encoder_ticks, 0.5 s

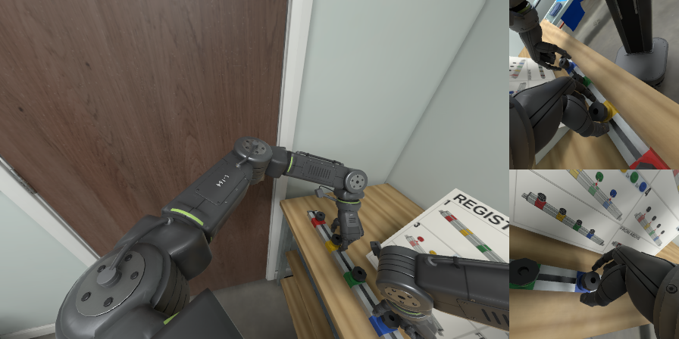R joints 115 10 -129 116 89 -74 158, 420 -62 57, -9 16 -98, 49 -85 -19, 31, tips 11 10 105, 15 69 106, 6 38 57, -8 34 51, -18 34 46. L joints 93 28 -109 75 125 -73 -93, 525 106 56, 12 14 -98, 63 75 18, 30, tips 13 -10 104, 13 -69 105, 5 -37 57, -8 -34 51, -18 -34 46. Torso joints 680. Base. Camera 116 63 547, 57 59 -57, 71 -70 0
3360,2161,575,3363,3065,1211,3851,31,11,10,105,15,69,106,6,38,57,-8,34,51,-18,34,46,3110,2361,807,2900,3473,1220,995,30,13,-10,104,13,-69,105,5,-37,57,-8,-34,51,-18,-34,46,680,0,0,2048

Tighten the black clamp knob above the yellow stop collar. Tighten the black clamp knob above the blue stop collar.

3388,2219,540,3457,2866,1319,3583,30,13,10,104,13,68,106,6,37,62,-8,34,55,-17,32,49,3156,2434,751,3029,3420,1442,1414,30,13,-10,104,13,-68,105,5,-37,62,-8,-33,55,-17,-33,50,680,0,0,2048
